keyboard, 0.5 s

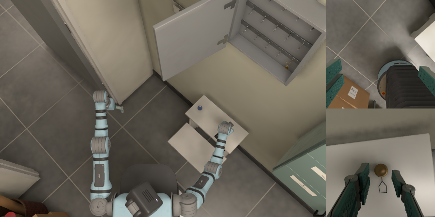R 281 1881 540, 22 93 29, 63 9 -77, 39. L -414 1604 571, 0 100 0, 100 0 0, 120. Camera 2444, -7 94 34, 100 7 0

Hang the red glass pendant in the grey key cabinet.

R> d10 f35 w11 k1 j1
